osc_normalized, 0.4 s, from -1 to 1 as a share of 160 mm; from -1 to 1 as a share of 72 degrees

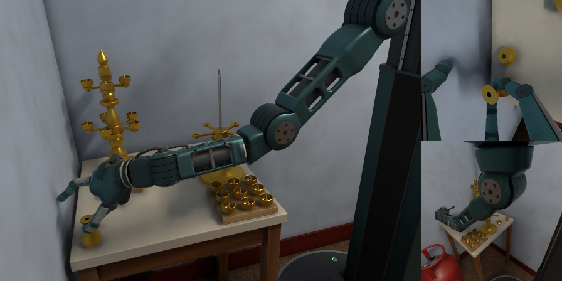R 773 -29 786, 58 -20 -79, -64 48 -60, 60, tips 0 -78 153, 9 5 154, -22 13 154. Base. Camera 663 656 1252, -25 -88 -41, -96 28 -3

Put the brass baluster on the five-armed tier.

[0.003, -0.002, 0.075, 0.000, 0.000, 0.000, 0.39, 0.000, 0.000, 0.000, 0.000, 0.000, 0.000, 0.000, 0.000, 0.000, 0.000, 0.000, 0.000]
